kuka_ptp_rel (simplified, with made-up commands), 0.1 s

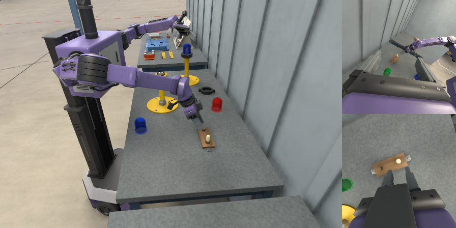R joints 115 39 50 98 -82 -55 71, 611 -192 875, 44 4 -90, 10 -100 0, 36. L joints 99 97 94 120 -13 -50 149, 479 261 1148, 50 -84 -20, -81 -54 22, 94. Torso joints 701. Base. Camera 644 -917 1418, -18 81 -56, 98 21 -3

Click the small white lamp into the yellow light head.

R: PTP_REL {A1 -0.27, A2 -0.21, A3 -0.10, A4 -0.44, A5 -0.05, A6 0.34, A7 -0.23}
L: PTP_REL {A1 0.00, A2 -0.03, A3 0.02, A4 0.02, A5 -0.06, A6 0.03, A7 0.05}
